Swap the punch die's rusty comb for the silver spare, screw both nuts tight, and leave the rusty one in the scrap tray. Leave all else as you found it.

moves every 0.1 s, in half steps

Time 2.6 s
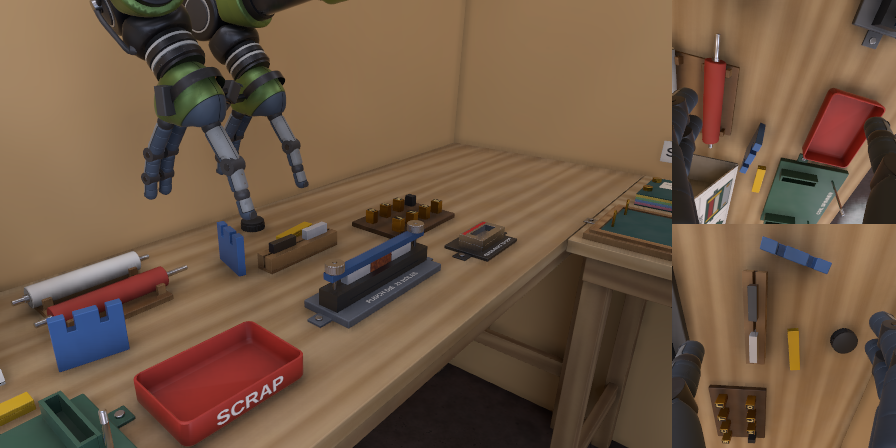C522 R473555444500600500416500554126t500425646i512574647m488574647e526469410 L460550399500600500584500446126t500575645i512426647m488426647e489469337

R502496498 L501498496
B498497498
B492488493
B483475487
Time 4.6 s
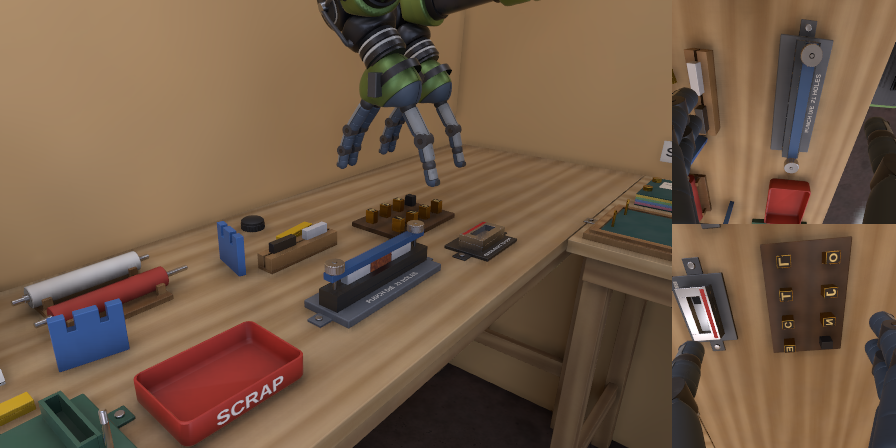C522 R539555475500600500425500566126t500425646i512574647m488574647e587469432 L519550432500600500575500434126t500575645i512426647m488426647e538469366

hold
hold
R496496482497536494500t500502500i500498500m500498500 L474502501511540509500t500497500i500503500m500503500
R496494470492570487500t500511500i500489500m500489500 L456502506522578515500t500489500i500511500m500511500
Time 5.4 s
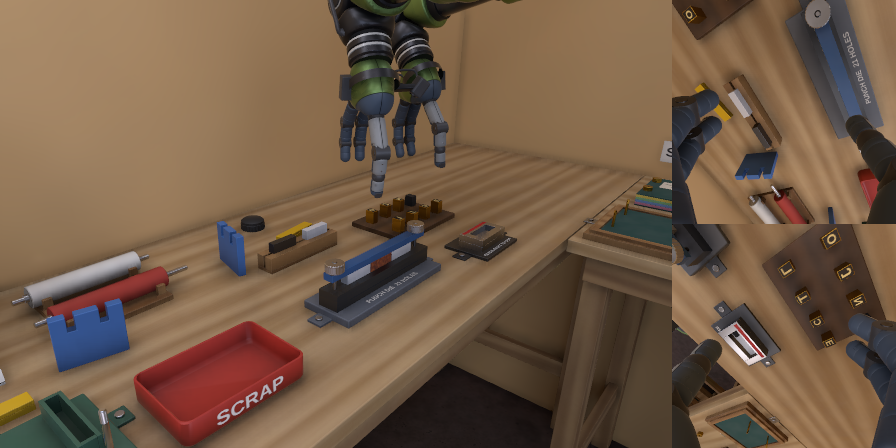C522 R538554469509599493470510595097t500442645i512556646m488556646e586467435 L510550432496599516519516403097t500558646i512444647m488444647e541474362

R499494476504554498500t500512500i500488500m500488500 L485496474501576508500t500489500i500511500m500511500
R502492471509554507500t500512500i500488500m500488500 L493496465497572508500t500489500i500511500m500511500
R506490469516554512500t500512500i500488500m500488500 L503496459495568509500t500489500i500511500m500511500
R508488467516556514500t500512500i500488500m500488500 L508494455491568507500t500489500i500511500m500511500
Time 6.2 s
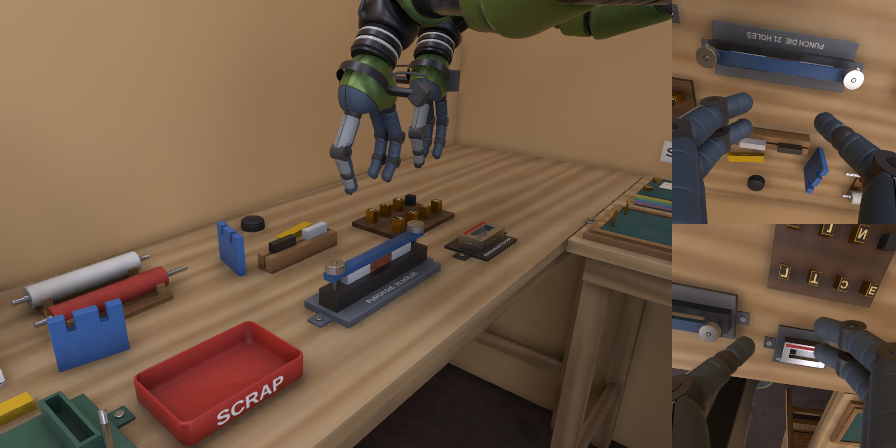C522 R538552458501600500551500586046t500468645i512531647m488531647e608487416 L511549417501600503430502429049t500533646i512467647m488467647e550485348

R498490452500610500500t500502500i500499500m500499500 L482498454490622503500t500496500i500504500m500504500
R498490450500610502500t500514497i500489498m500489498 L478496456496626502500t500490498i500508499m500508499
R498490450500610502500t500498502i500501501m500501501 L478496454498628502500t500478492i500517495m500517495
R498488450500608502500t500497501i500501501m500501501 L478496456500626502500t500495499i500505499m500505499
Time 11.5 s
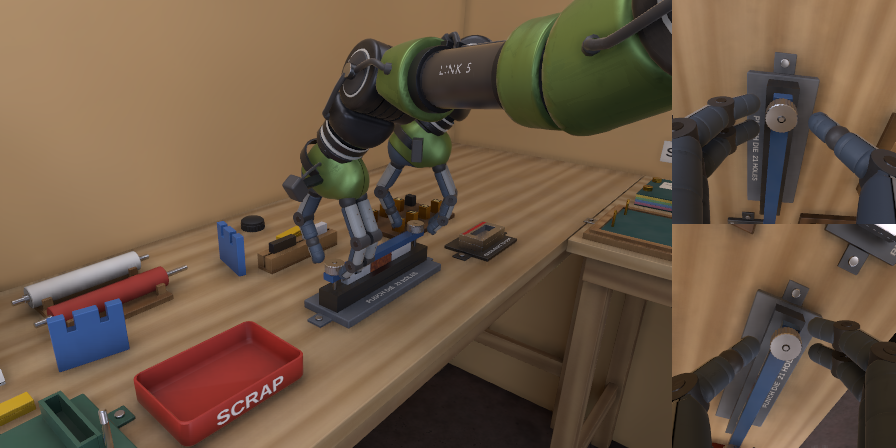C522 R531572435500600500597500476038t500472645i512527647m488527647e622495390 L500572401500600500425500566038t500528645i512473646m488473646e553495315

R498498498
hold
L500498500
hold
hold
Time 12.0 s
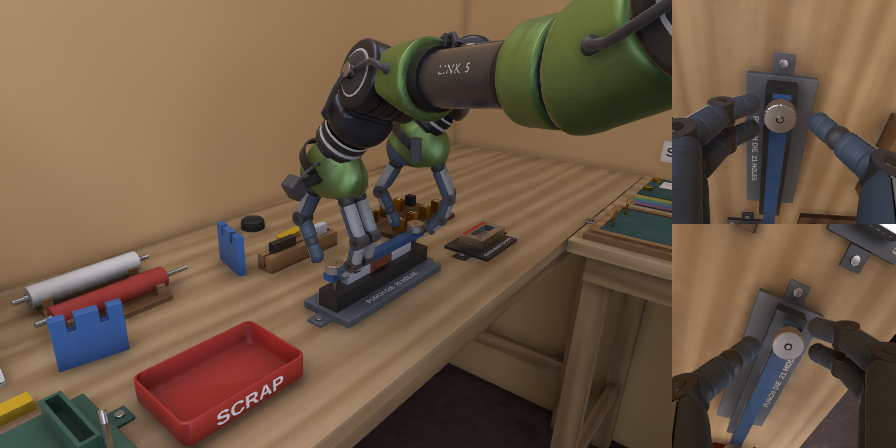C522 R531572435500600500597500476038t500472645i512527647m488527647e621495390 L500572401500600500425500566038t500528645i512473646m488473646e553495315

hold
Rt500508500i500492500m500492500 L502498500500498500500t500492500i500508500m500508500
Rt500511500i500488500m500488500 Lt500489500i500511500m500511500
Rt500508500i500492500m500492500 Lt500489500i500511500m500511500
R502498500500498500500t500506498i500495498m500495498 L502498498500498500500t500495499i500504499m500504499
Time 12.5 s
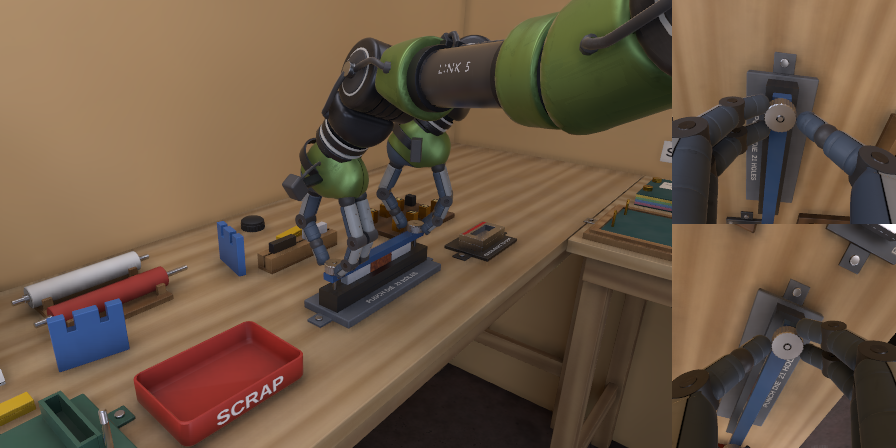C522 R531572435500600500597500476020t500481645i512518647m488519647e621495390 L500571401500600500424500565020t500518645i512481647m488483647e553495315

R500498500500494502500t500512495i500491496m500490496 L500496500500494500500t500490495i500509496m500507496
R500498500500488502500t500515493i500489495m500487495 L500498500500488500500t500483491i500515493m500512494
R500498498500478500500i500491497 L500498500500476500500t500488494i500511496m500508497
R502496498500464500500t500514495i500490497m500485495 L500496498500460502500t500487495i500514496m500510497
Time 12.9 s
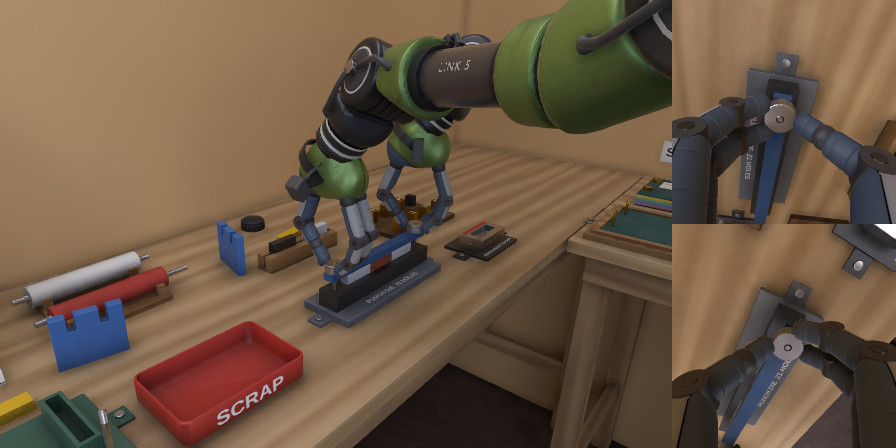C522 R531572435500600500599500484016t500484644i512515645m488519646e621495390 L500572401500600500419501558017t500516643i512481646m488484645e553495316

R502496498500442500500t500513495 L502496498500436502500
R502498498500424500500 L502496498500416502500
R502498498500410500500m500486495 L500496498500404500500
R502498498500406502500t500515494i500491497m500486495 L500496498500398500500
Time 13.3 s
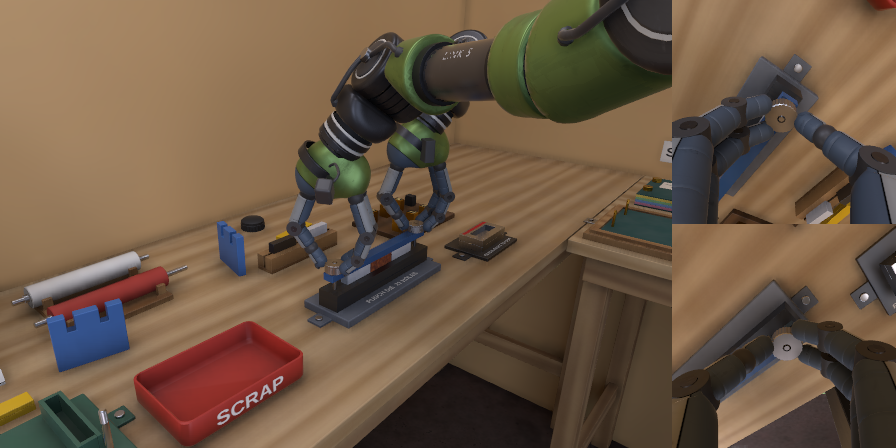C522 R531572434501600500596499528016t500483644i512514645m488518646e618494393 L500572401501600500401501514016t500517644i512482646m488485645e551494321

R502498498500404502500t500518492i500489496m500484494 L502496498500398500500
R502498498500404500500t500520491i500487495m500482493 L502496498500396502500t500485494i500514495m500510497
R504498498500404500500t500521490i500486495m500481493 L502496498500398502500t500486494i500513495m500509497
R504498498500404500500 L502496498498396500500t500485494i500514495m500509497
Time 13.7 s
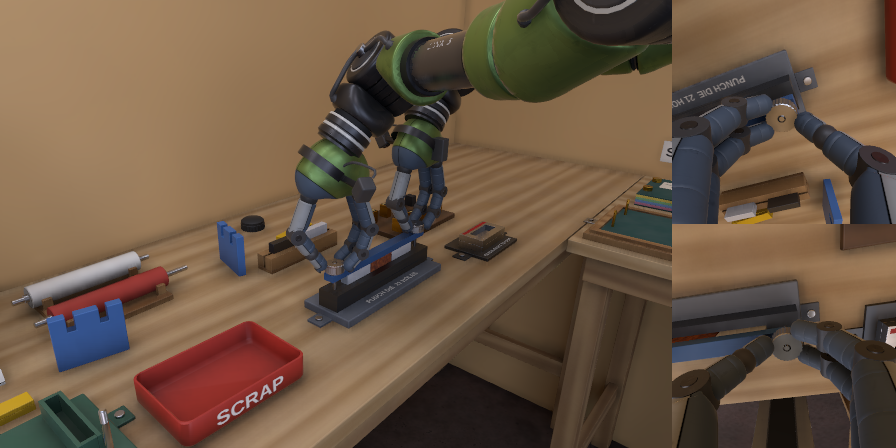C522 R531572434500600500566500575015t500484644i512514645m488517646e612492399 L500571400500600500411500454016t500517644i512482646m488485645e548491330

R504498499500404500500i500487495 L504498498498398500500t500482492i500516494m500511496
R504498499500404498500 L504496498498398500500t500480491i500517493m500513495
R504498499500404498500 L504496498500398500500t500479490i500518492
R504498501500406498500 L506496499500396500500
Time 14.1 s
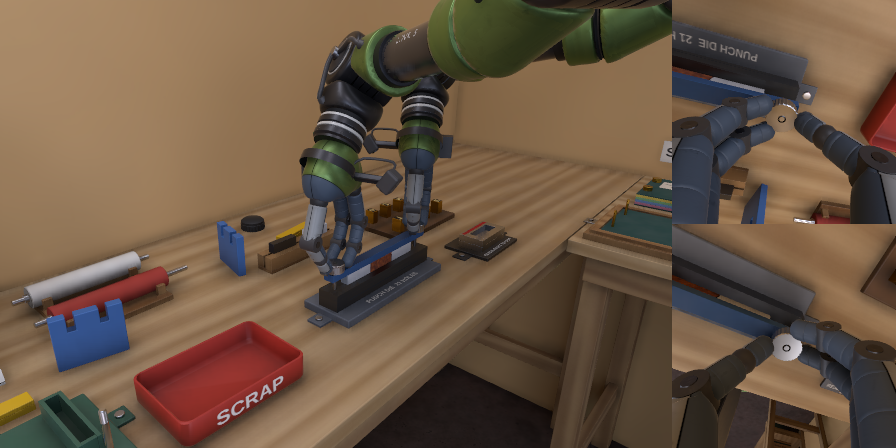C522 R531572434500600500515500599015t500483644i512513645m488517646e603488404 L500571400500600500453500412015t500517644i512483646m488486645e543486341

R506498501500406498500 L506496499500396498500m500513495
R506498501500404498500 L506496499500398498500
R504498501500404498500 L506496501500398498500
R504498503500404500500 L506496501500398500500
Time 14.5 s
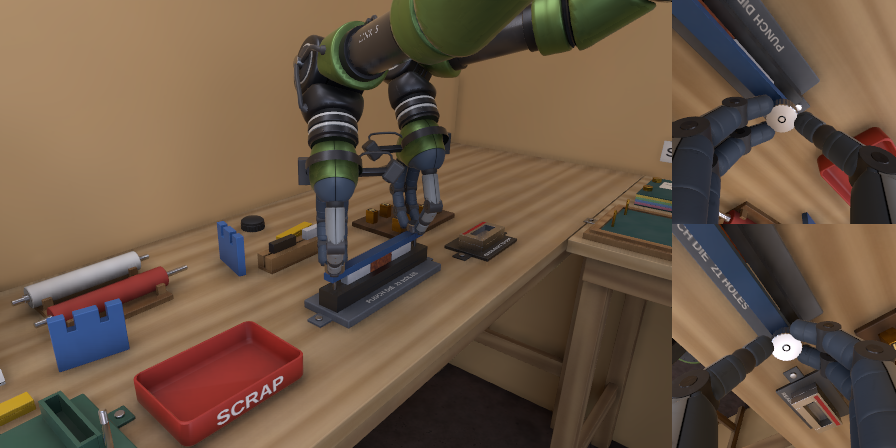C522 R531572434500600500460500592015t500483644i512513645m488517646e594483408 L500571400500600500512500401015t500517644i512483646m488486645e536480347

R504498503502404500500 L506496501500396500500
R504498503502404500500 L506496503502398500500
R505498505502402498500 L506498503502400498500
R505498505502400498500 L505498505502402498500
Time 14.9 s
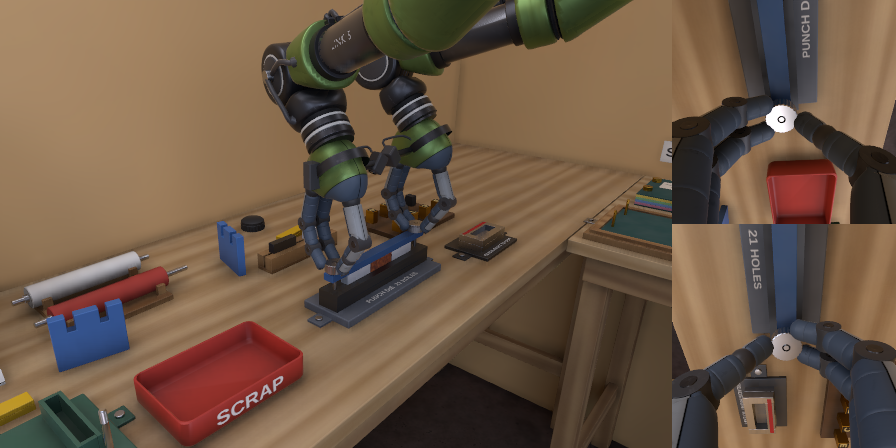C522 R531572434500600499417500556015t500483644i512513645m488517646e588480408 L500571399500600500566500425015t500517644i512483646m488486645e532479347

R503498506502398500500 L505498505502402498500
R503498506502396500500 L505496505502404500500
R503498508504396499500 L505498505502404500500
R501498508504396499500 L503498506502404500500
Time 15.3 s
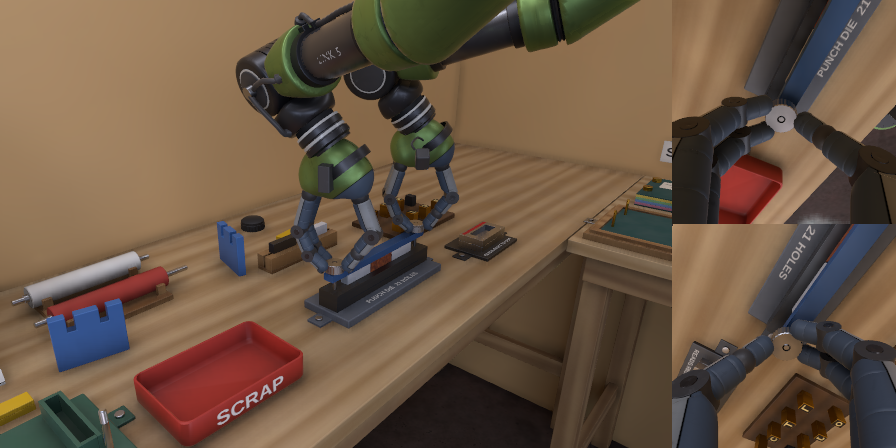C522 R532572434500600499400500498015t500483644i512514645m488517646e587481404 L501571400500600499596500473015t500516643i512483646m488486645e531482342

R501498508504396501500 L503498508502404500500
R499498508504396501500 L501498508502404502500
R499498508502396502500 L501498508502404502500
R499498506504396499500 L501498506502404502500
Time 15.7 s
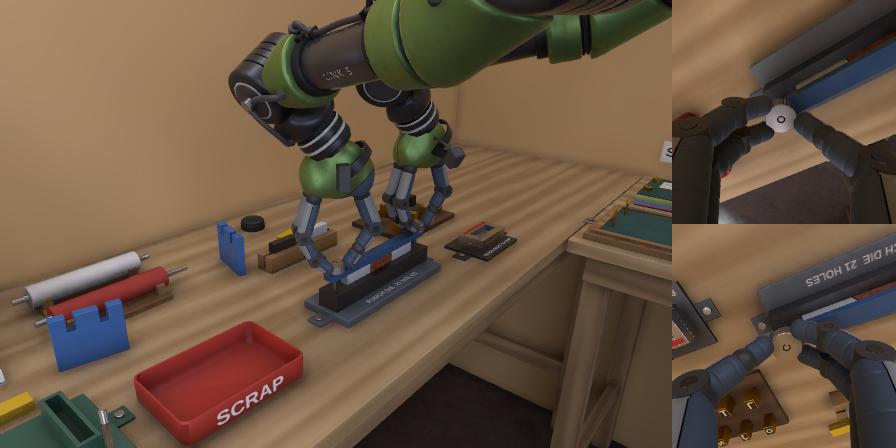C522 R532572434500600499419499441015t500484644i512514645m488517646e593485398 L501571400500600499596500528015t500516643i512483646m488486645e535487333

R497498506504396501500 L499498506504404501500
R497498506504396501500 L499498506504404501500
R497498504502396502500 L499496506502404502500
R497498504502396502500 L499498506502404502500
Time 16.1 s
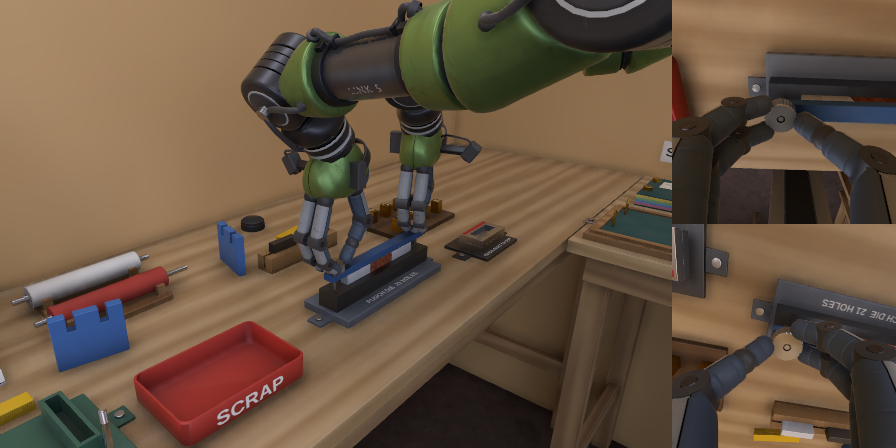C522 R532572435501600499467499406015t500484644i512514645m488517646e603490393 L501571400501600499566501575015t500516643i512482646m488485645e541491325

R497498504502396502500 L497498504502404502500t500483493i500517494m500512495
R496498502502396504500 L497498504502404502500t500482492i500518493m500513494
R496498502502396504500 L496498502502404504500t500481491i500519492m500514494
R496498501502396504500 L496498502502404504500t500483493i500517493m500512495
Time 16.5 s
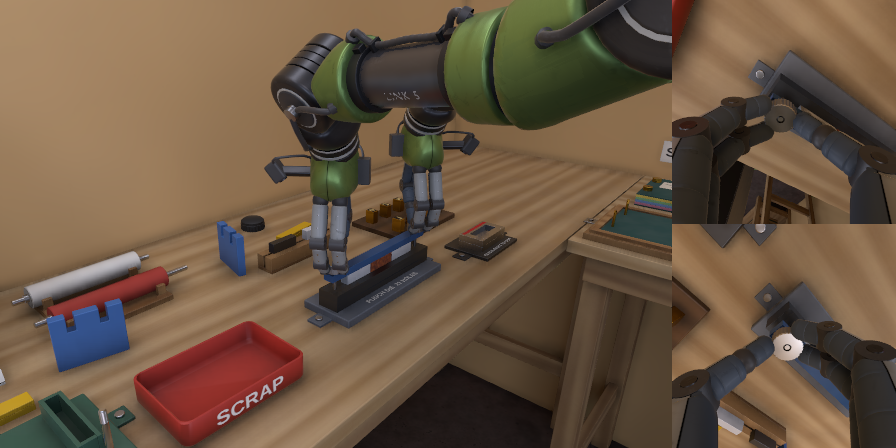C522 R532572435501600499528499404015t500484644i512514645m488517646e614493390 L501571401501600499515501599015t500516643i512482646m488485645e547494318

R496498501502396502500 L496498502502404504500t500482492i500518493m500513495
R496498501502404502500t500518492i500488495m500482492 L496498502502410502500t500483493i500517493
R496498501502432502500t500513495i500492497m500486494 L498498502502436502500t500482492i500518493
Lt500481491i500519492m500514494
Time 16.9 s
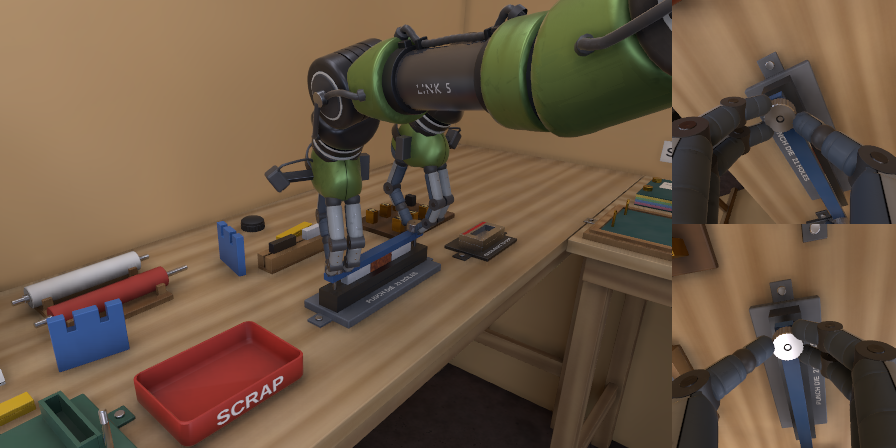C522 R531572435501600500571499430015t500484644i512515645m488518646e620495389 L500571401500600500468501595015t500516643i512482646m488485645e552495314

R498498500502488502500t500515494i500489496m500484494 L498498500
Rt500517493i500487495m500481493 Li500520492m500515494
Rt500519491i500485494m500479491
R500500500500500500500 L500500500500500500500
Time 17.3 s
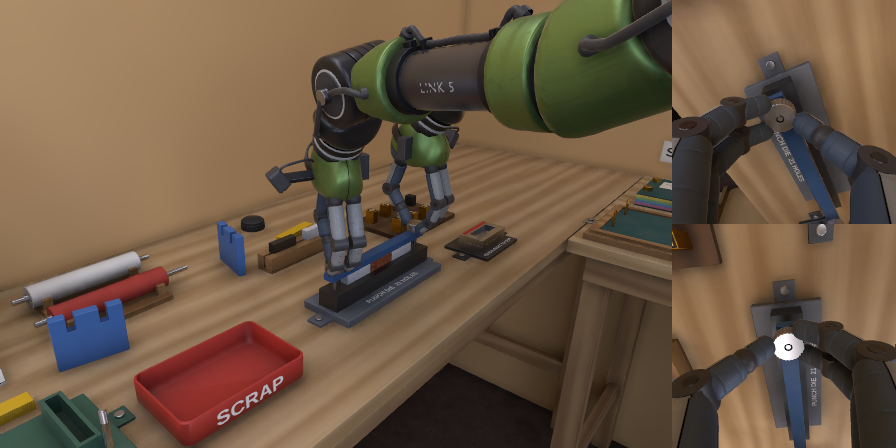C522 R531572435500600500573500432015t500485643i512515645m488518646e621495389 L500571401500600500466500594015t500515643i512482646m488485645e552495314

hold
hold
hold
R500498498t500516493i500487495m500482493 L500498498t500484493i500517493m500513495
R500498498500506500500t500507497i500495498m500492497 L500498498500506502500t500493498i500507498m500505499
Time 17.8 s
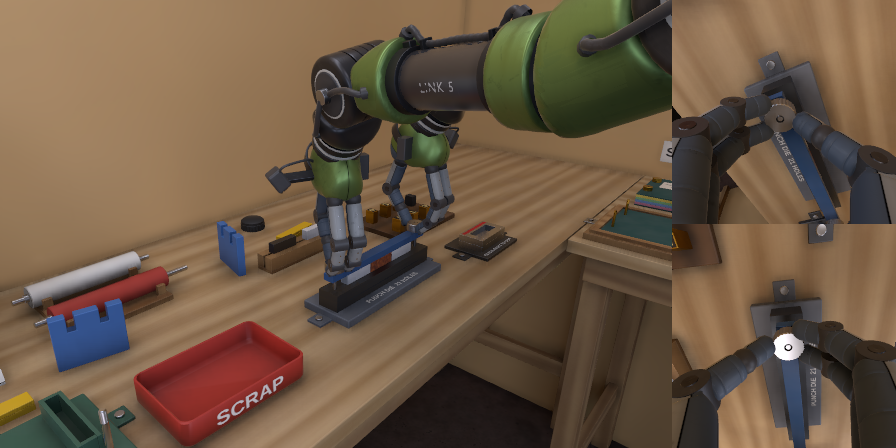C522 R531572435500600500573500432015t500485644i512515645m488518646e620495389 L500571401500600500466500594015t500516643i512482646m488485645e552495314

R500498498500526500500t500499500i500501500m500501500 L500496498500524502500t500501500i500499500m500499500
R500496498500552500500t500498500i500502500m500502500 L500496498500548500500t500502500i500498500m500498500
R502496498500586500500t500497500i500503500m500502500 L500496498500580500500t500503500i500498500m500498500
R502496498500614500500m500502500 L500496498500604500500
